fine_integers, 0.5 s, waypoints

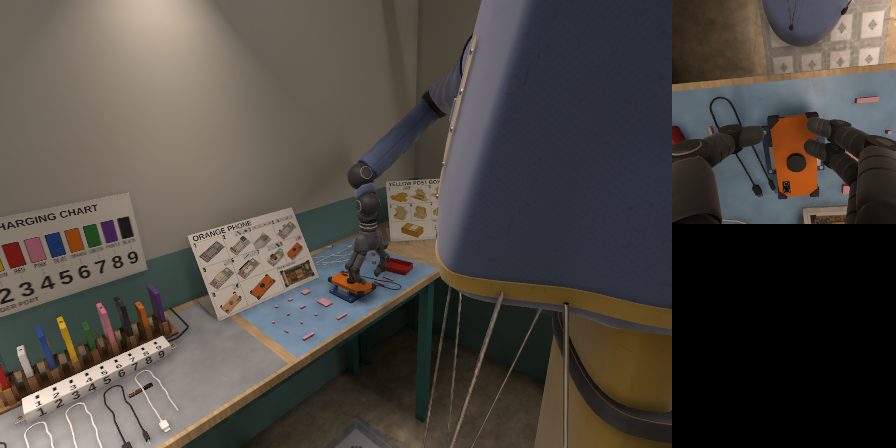R 413 -448 80, 0 0 -100, 61 79 1, 50, tips 0 -36 163, 15 37 168, -15 37 168. Base. Camera 155 648 676, 30 -89 -33, -95 -30 -5
41319,-44823,8021,10104,29709,71,5048,0,-3609,16344,1517,3694,16771,-1517,3684,16774,0,0,0

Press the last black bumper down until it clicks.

40713,-53057,15426,10120,29723,57,7098,0,-4722,17644,1517,4689,17779,-1517,4675,17780,-4,-1,4
